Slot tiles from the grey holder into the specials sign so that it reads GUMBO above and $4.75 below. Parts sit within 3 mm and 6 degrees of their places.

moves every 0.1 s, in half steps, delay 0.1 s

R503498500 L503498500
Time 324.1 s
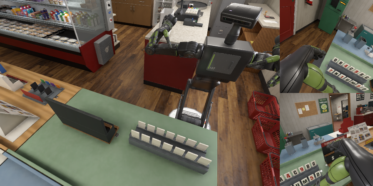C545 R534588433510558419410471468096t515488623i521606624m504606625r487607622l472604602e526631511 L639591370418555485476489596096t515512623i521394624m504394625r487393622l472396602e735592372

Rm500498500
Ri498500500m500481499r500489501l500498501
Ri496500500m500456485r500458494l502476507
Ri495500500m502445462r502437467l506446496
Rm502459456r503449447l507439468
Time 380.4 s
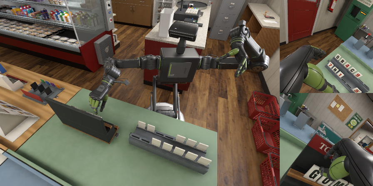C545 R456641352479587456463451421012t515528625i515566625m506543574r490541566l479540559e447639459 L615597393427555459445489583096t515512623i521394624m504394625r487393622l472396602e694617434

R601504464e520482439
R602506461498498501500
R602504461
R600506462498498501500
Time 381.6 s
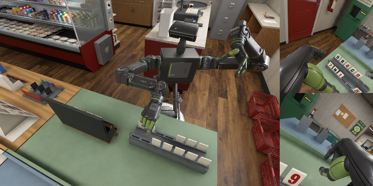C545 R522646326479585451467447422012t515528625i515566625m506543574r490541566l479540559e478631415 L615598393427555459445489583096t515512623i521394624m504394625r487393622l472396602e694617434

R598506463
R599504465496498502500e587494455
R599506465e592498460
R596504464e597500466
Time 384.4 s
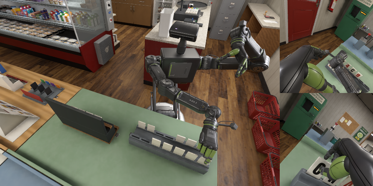C545 R582664304478582447469443424007t515531624i516564625m506544574r490541566l479540559e541641400 L616598393427555459445489583096t515512623i521394624m504394625r487393622l472396602e694617434

Rt500499500i500499500
Rt500499500
Rt500503501i500498501
Rt500504500m500500501
Rt500505500i500496500
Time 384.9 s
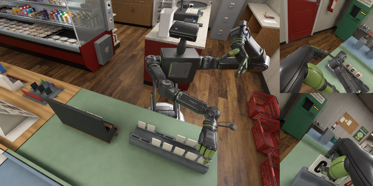C545 R582665304478582447469443424004t515534625i515562626m506544574r490541566l479540559e541641400 L615598393427555459445489583096t515512623i521394624m504394625r487393622l472396602e694617434

Rt500506500i501495500
Ri501495500
Rt500501499i500498499
Rt500505498i500494498m500500498r500500499l500500499
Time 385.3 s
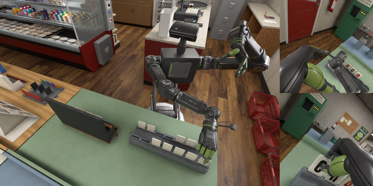C545 R582664304478582447469443424001t515536625i516559626m506544575r490541566l479540559e541641400 L616598393427555459445489583096t515512623i521394624m504394625r487393622l472396602e694617434

Rt501510496i501491497m500500497r500500497l500500497
R496494502t501512496i501491497
R496472502t501513496i501491497m500500497r500500497
R496442502m500500497r500500497l501501498
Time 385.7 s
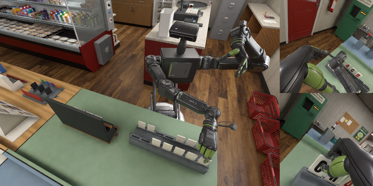C545 R582662304478582447469443424000t515536624i516557625m506544572r490541563l479540556e542640401 L616598393427555459445489583096t515512623i521394624m504394625r487393622l472396602e694617434

R496416502t501512496m500500497l501501498e511454508
R495404503i501492497m500500497r500500497l501501498e515446510
R485412510m500500497l500500498
R468434517m500500497r500501497l500500498
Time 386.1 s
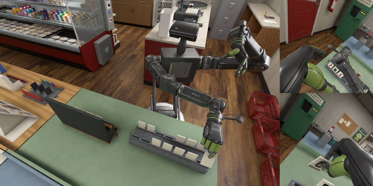C545 R581644305477582447469443424000t515539624i516556625m507544568r490541559l479541554e542630402 L616598393427555459445489583096t515512623i521394624m504394625r487393622l472396602e694617434

R436458530499500498500
R411476541m500500497r500501498l500501498
R399488548e373490500
R398496551502502499500m500500497r499501498e381492512
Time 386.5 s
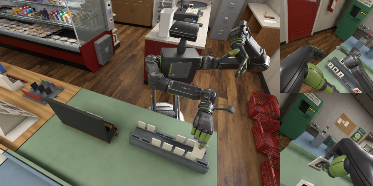C545 R564638312478582447469442425000t515539624i516556625m507545564r490542557l478541551e518626401 L615598393427555459445489583096t515512623i521394624m504394625r487393622l472396602e694617434

R400502551e390500519
R401502549e393504526
R399502550
R399502550
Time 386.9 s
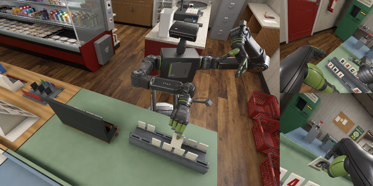C545 R542639322478582447468443425000t515539624i516556625m507545563r490542556l478542551e494627406 L616597393427555459445489583096t515512623i521394624m504394625r487393622l472396602e694617435

R399504548504502500500
R399502548e412508552
R401502549e414508560
R401500549e418508567
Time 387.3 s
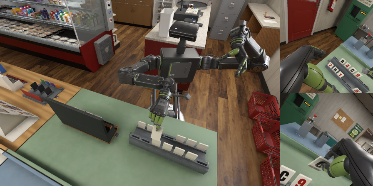C545 R520640332478583449467444424000t515539624i516556625m507544563r490542556l478542551e474629418 L615598393427555459445489583096t515512623i521394624m504394625r487393622l472396602e694617434

R401502549
R401500549
R401502549502502499500
R401502549
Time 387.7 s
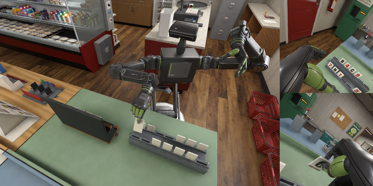C545 R498640343477583449467444424000t515539624i516556625m507544563r490542556l478542551e458633434 L615598393427555459445489583096t515512623i521394624m504394625r487393622l472396602e694617434

R401502549t502509497m500501500r500501500
R404500549
R404500549502502499500
R401500549
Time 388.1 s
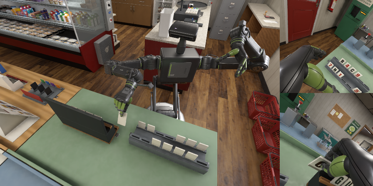C545 R476641353478584450466445424000t516539624i516556625m507545563r490543556l478542551e449638453 L615598393427555459445489583096t515512623i521394624m504394625r487393622l472396602e694617434

R401500549
R403500548
R403500548
R404500549501502502500
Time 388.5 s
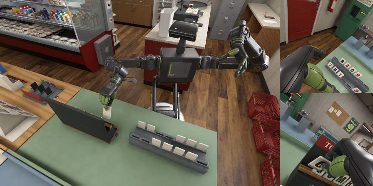C545 R454642363478584450466446423000t516539624i516556625m507545563r490543556l478542551e445643472 L615597393427555459445489583096t515512623i521394624m504394625r487393622l472396602e694617434

R404500549
R403502548502500499500e502520558 Le500500500
R403500543505500497500
R401498540510502497500
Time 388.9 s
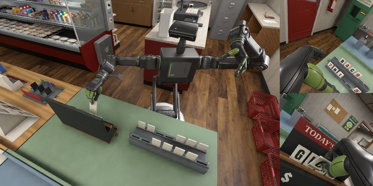C545 R432642373478585452465447422000t516539624i516556625m507545563r490543556l478542551e445646485 L615597394427555459445489583096t515512623i521394624m504394625r487393622l472396602e694617434

R400496533520502494500
R401496526527502490500
R409496517532500487500
R420498507532500487500
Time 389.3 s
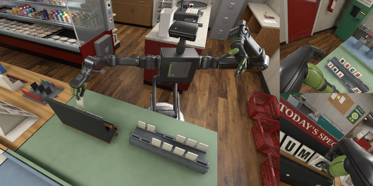C545 R410642379484594469461465415000t516539624i516556625m507545563r490543556l478542551e444644479 L615597394427555459445489583096t515512623i521394624m504394625r487393622l472396602e694617434

R432502491527500490500
R441508479521502493500
R460510467516502496500
R478510464511500499500
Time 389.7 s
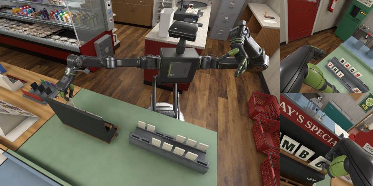C545 R398644376491598485459483410000t516539624i516556625m507545563r490543556l478542551e447637461 L615597393427555459445489583096t515512623i521394624m504394625r487393622l472396602e694617435

R492506477507500501500
R498500492503502501500
hold
hold
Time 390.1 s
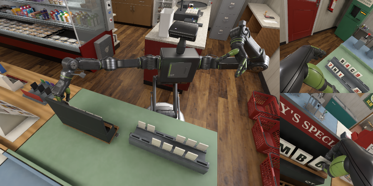C545 R396646372492599488459486410000t516539624i516556625m507545563r490543556l478542551e448635455 L615598393427555459445489583096t515512623i521394624m504394625r487393622l472396602e694617435

hold
hold
R505496502
R507496501
hold
